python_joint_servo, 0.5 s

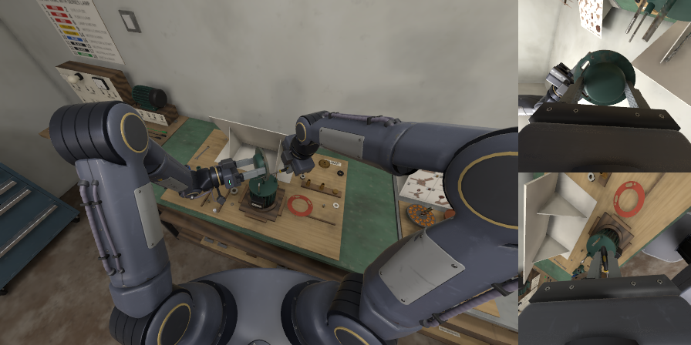R joints -47 20 -31 107 -9 45 91, 454 -97 302, 27 13 -96, -90 -33 -29, 11. L joints -17 40 -26 121 105 80 42, 460 7 309, 35 -94 -1, 86 32 -39, 75. Torso joints 565. Base. Head 0 52. Camera 48 2 792, 62 0 -78, 0 -100 0
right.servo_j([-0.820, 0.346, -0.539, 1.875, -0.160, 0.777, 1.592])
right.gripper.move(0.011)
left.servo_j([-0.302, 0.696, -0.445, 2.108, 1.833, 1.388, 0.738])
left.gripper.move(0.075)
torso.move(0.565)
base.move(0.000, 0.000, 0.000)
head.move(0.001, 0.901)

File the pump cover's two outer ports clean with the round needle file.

right.servo_j([-0.843, 0.347, -0.534, 1.876, -0.166, 0.783, 1.627])
right.gripper.move(0.000)
left.servo_j([-0.301, 0.696, -0.444, 2.107, 1.832, 1.392, 0.738])
left.gripper.move(0.065)
